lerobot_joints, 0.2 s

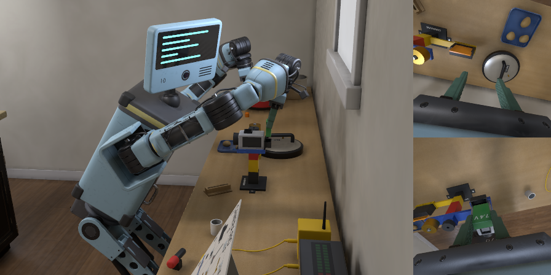R joints 151 9 -93 62 129 -114 -120, 498 -52 293, -26 -1 -97, 0 -100 1, 35. L joints 156 65 -79 115 -67 113 -123, 402 323 300, 21 -1 -98, -1 100 -1, 58. Torso joints 346. Base. Camera 553 -1615 792, -17 93 -33, 99 17 -3
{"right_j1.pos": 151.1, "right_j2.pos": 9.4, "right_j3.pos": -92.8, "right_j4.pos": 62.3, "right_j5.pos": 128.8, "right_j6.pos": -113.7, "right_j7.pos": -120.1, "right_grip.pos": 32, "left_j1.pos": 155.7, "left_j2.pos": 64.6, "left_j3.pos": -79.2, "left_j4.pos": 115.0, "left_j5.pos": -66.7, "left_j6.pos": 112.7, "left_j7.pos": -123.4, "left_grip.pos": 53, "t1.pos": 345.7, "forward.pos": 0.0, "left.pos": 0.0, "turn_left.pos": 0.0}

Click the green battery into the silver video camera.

{"right_j1.pos": 150.7, "right_j2.pos": 9.6, "right_j3.pos": -92.7, "right_j4.pos": 62.8, "right_j5.pos": 128.5, "right_j6.pos": -113.2, "right_j7.pos": -119.8, "right_grip.pos": 21, "left_j1.pos": 155.7, "left_j2.pos": 64.6, "left_j3.pos": -79.2, "left_j4.pos": 115.0, "left_j5.pos": -66.7, "left_j6.pos": 112.7, "left_j7.pos": -123.4, "left_grip.pos": 53, "t1.pos": 345.8, "forward.pos": -0.1, "left.pos": 0.2, "turn_left.pos": 0.0}
